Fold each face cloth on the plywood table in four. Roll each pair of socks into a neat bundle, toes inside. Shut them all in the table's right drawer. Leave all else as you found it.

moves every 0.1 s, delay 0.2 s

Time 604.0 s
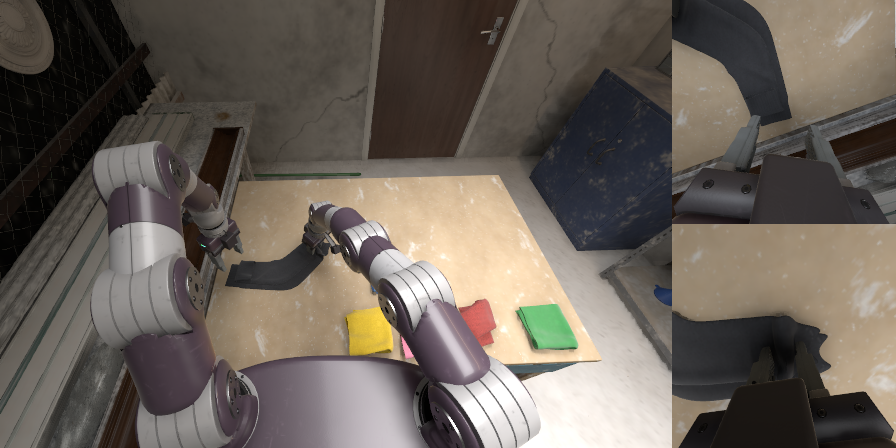C552 R482713391484598514564499577030e515619329 L425677357502600492451494413060e435565320 E500552

hold
hold
R499501496499500500490
R498501494499500500490
R499501494500500500497
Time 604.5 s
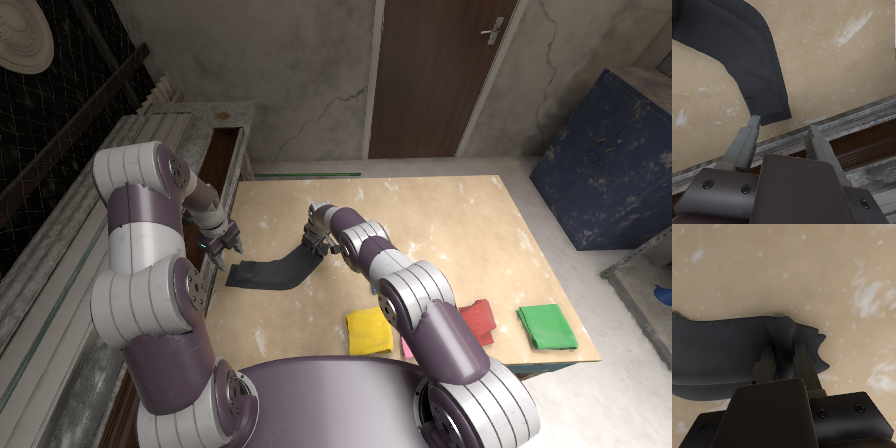C552 R481713390484598514564500577017e515619329 L425677357502600492451494413060e435565320 E500552

hold
hold
hold
hold
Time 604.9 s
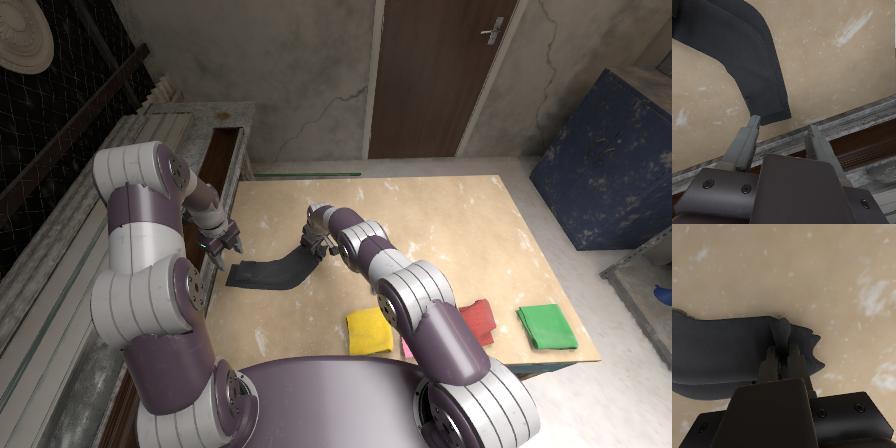C552 R480713389484598514564500577014e514618328 L425677357502600492451494413060e435565320 E500552

hold
R500501497500500501493
R499501495500500501493
hold
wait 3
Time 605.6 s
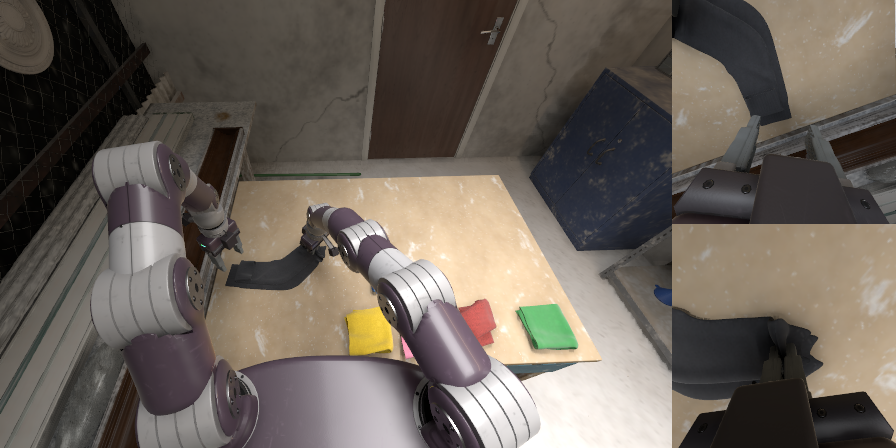C552 R480713389483598514564500577008e514618328 L425677357502600492451494413060e435565320 E500552

hold
R501496496500499500500
R500490493
R499483491500499500500
R498479489500498499500
R497477489500498499500
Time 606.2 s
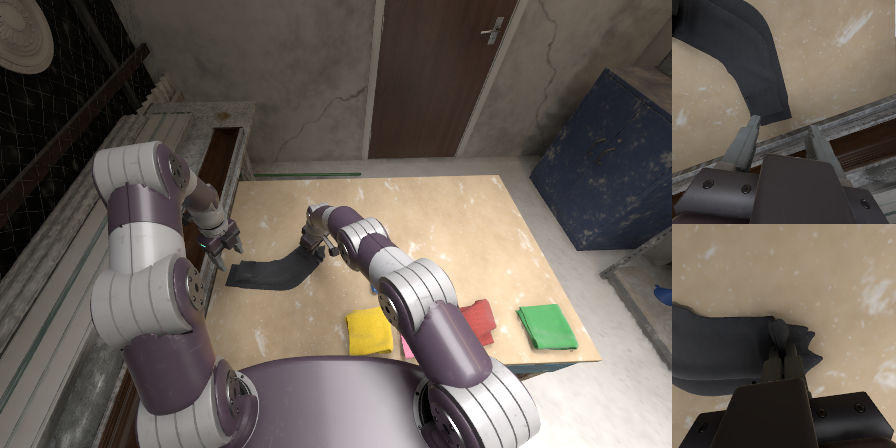C552 R480711387483598514563500578008e514615328 L425677357502600492451494413060e435565320 E500552

R497477489500497499500
R495477490500497499500
R493477490500497500500
R492478489501497500500
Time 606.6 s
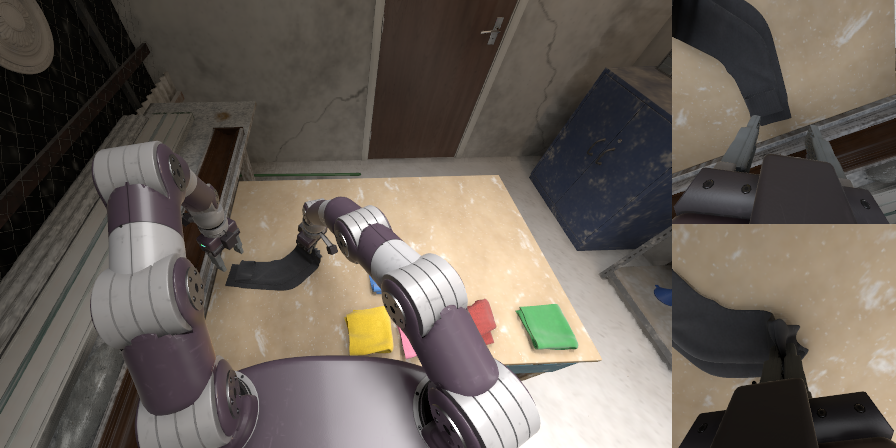C552 R478702383484598514561499580008e513603326 L425677357502600492451494413060e435565320 E500552

R491478489501497499500
R492478489500497499500
R493478490500497499500
R495478491501497499500
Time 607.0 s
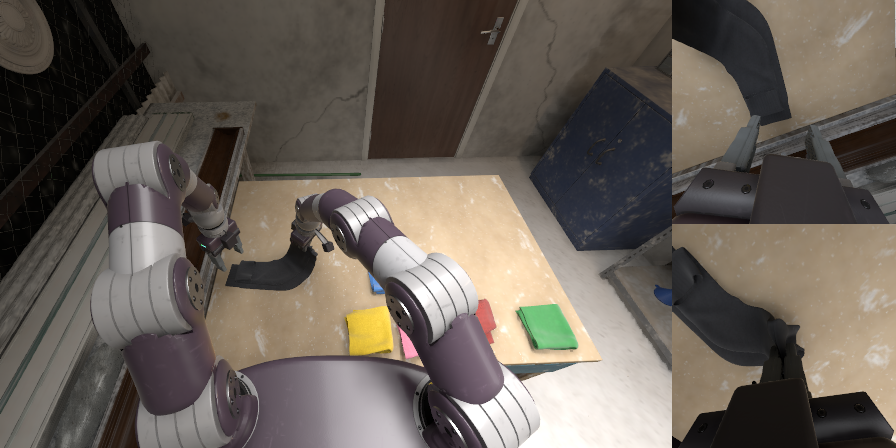C552 R474693379484598515557497582008e511594322 L425677357502600492451494413060e435565320 E500552

R497477491501497499500
R498476491500496499500
R500476492500495499500
R502476492501494499500
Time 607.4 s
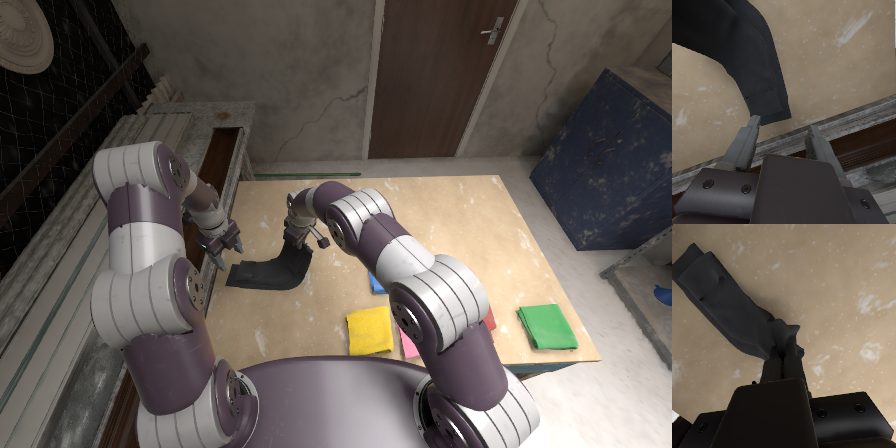C552 R471683375485598515553495585008e510586318 L425677357502600492451494413060e436565320 E500552

R503475492501494498500
R503474492501494498500
R502474493501494499500
R502475494501493499500
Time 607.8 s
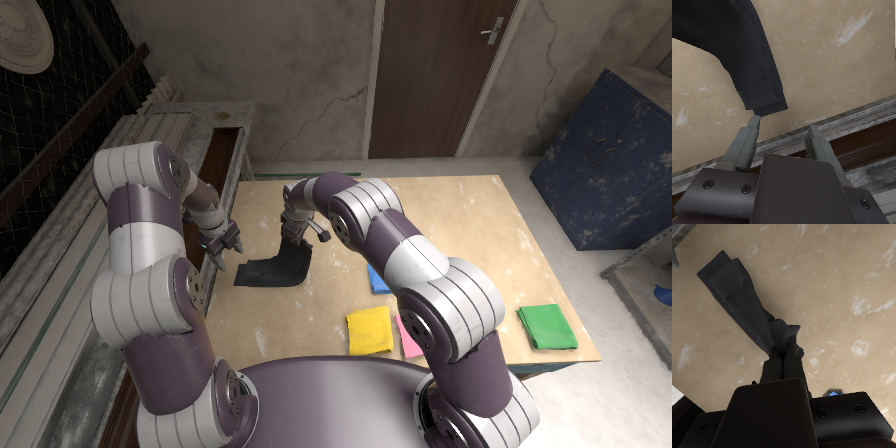C552 R472673372486598515546493589008e511577315 L425677357502600492451494413060e436565320 E500552

R503476495501493498500
R505478497501491498500
R507480499501489498500
R512481499501487497500
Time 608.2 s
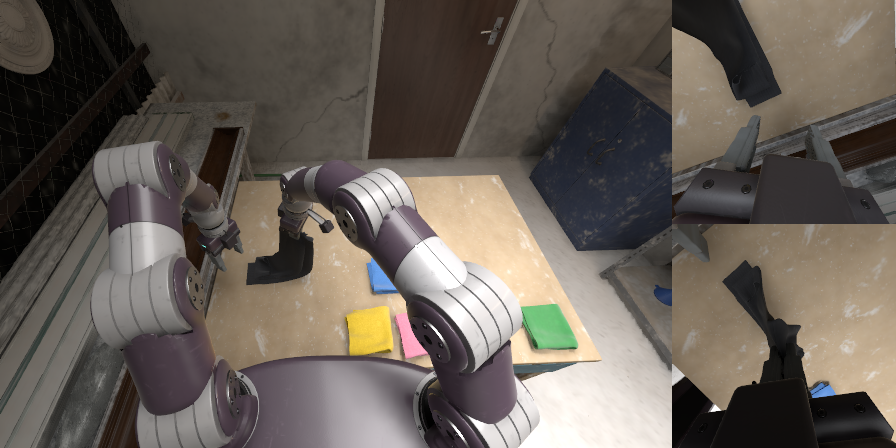C552 R472663370486598516537490592007e513569311 L425677357502600492451494413060e435565321 E500552

R517483499501485497500
R516487499501487497500
R513491499501491498500
hold
